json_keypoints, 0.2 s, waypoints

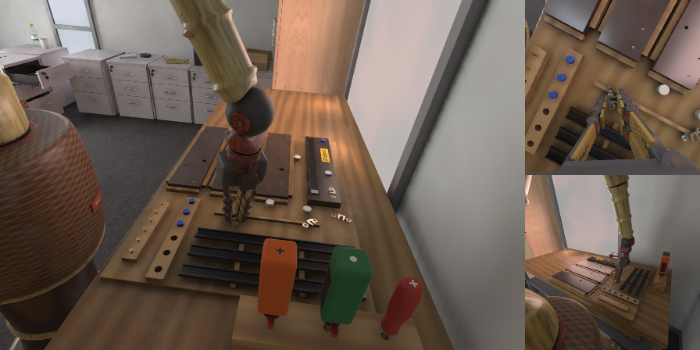R 543 -110 40, -7 20 -98, 97 25 -2, 18. Base. Camera 494 -615 487, 18 81 -55, 98 -17 6
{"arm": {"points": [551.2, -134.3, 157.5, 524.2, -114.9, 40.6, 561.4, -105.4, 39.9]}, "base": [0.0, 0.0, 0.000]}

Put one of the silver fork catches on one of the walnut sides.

{"arm": {"points": [551.2, -134.4, 162.2, 530.0, -113.7, 45.2, 555.7, -107.1, 44.7]}}
